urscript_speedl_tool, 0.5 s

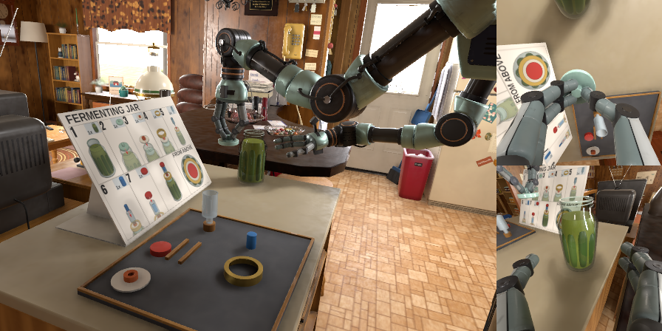R 140 287 1097, -95 24 -21, -21 0 98, 115, tips 0 -67 146, 12 65 147, -12 65 147. L -37 206 910, 0 100 2, 85 1 -52, 3, tips 0 10 145, 12 -10 146, -12 -10 146. Base. Camera 399, 2 31 95, 100 -6 0

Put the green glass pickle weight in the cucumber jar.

speedl(in_tool([0.000, 0.000, 0.000, 0.00, 0.00, 0.00]), a=5) # right
rq_move(23) # right
set_thumb([0.000, 0.000, 0.000]) # right
set_index([0.000, 0.000, 0.000]) # right
set_middle([0.000, 0.000, 0.000]) # right
speedl(in_tool([0.219, -0.041, -0.038, -0.03, -0.05, 0.08]), a=5) # left
rq_move(255) # left
set_thumb([0.000, 0.000, 0.000]) # left
set_index([0.000, 0.000, 0.000]) # left
set_middle([0.000, 0.000, 0.000]) # left
set_base([0.000, 0.000, 0.000])
